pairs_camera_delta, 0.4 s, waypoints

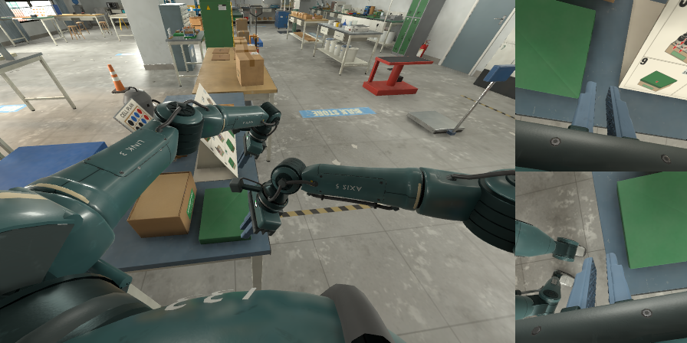R -31 154 499, -46 70 55, -16 -67 73, 14. L -62 -32 707, -46 69 56, -10 -67 74, 14. Base. Head 23 43. Camera 584, 0 -73 -68

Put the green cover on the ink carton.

R: position x=-35 y=+36 z=+43 rotation rx=+0.3 ry=+1.7 rz=+2.3 | L: position x=-32 y=+40 z=+32 rotation rx=+0.1 ry=-0.7 rz=+0.1
